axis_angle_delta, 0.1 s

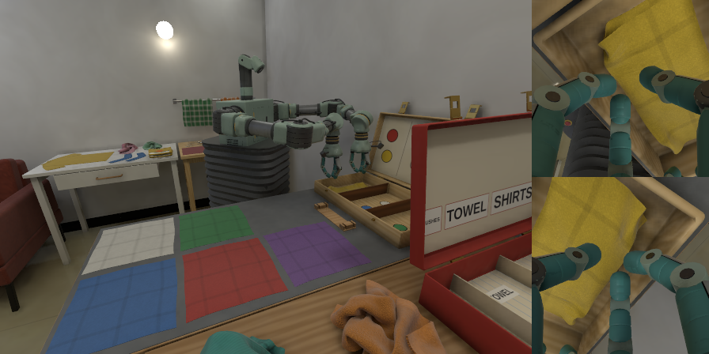R 469 21 92, 6 -4 -100, -76 64 -7, 18, tips 0 -26 147, 10 6 147, -11 6 147. L 574 146 93, 6 -5 -100, 76 -64 8, 17, tips 0 26 147, 10 -6 147, -10 -6 147. Base. Camera 742 -1070 484, -47 81 -34, 87 49 -3

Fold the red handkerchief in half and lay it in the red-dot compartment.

right position: -0.2 -0.8 2.7; rotation: -0.25 0.93 0.26 0.1; gripper: 1.7; thumb: 0.0 0.0 0.0; index: 0.0 0.0 0.1; middle: 0.1 0.0 0.0
left position: -0.3 -0.9 2.7; rotation: 0.15 0.95 -0.26 0.2; gripper: 1.7; thumb: 0.0 0.0 0.0; index: 0.0 0.0 0.0; middle: 0.0 0.0 0.0
base: 0.0 0.0 0.0
